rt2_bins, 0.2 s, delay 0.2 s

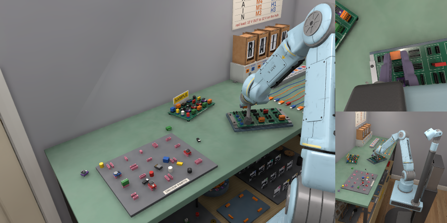R 537 -314 60, 60 -38 -71, -53 -85 0, 18. Base. Camera -110 469 577, 75 -47 -47, -57 -82 -8

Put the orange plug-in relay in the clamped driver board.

0 128 128 124 128 128 128 255 128 128 128
